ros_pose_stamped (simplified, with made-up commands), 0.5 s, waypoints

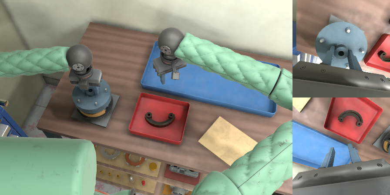R 651 -179 183, 0 0 -100, -51 86 0, 40. L 590 121 132, 0 0 -100, 0 -100 0, 39. Camera -19 -217 1149, 51 10 -85, 14 -99 -3
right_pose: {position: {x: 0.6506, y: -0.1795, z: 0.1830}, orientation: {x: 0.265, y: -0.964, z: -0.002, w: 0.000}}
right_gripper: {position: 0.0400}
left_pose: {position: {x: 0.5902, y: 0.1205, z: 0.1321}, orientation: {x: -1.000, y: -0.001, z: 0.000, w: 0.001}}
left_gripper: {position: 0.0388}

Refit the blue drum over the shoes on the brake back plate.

right_pose: {position: {x: 0.6506, y: -0.1795, z: 0.1828}, orientation: {x: 0.265, y: -0.964, z: -0.003, w: 0.000}}
left_pose: {position: {x: 0.5892, y: 0.1209, z: 0.0986}, orientation: {x: -1.000, y: -0.001, z: 0.000, w: 0.001}}
left_gripper: {position: 0.0005}
